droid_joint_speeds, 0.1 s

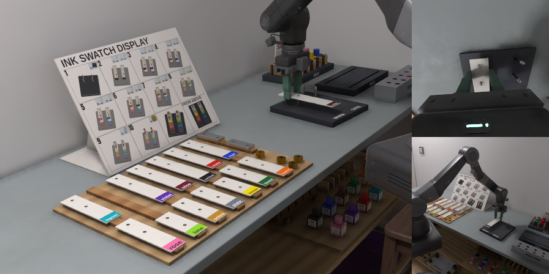R joints -1 61 68 0 52 -16, 664 -55 55, 0 0 -100, 30 -95 0, 39. Torso joints 467. Base. Camera -627 911 566, 82 -43 -37, -47 -88 -4

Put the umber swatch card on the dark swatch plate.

[0.00, 0.01, 0.03, 0.00, -0.04, 0.00, 1.00, 0.000, 0.000, 0.000, 0.00]
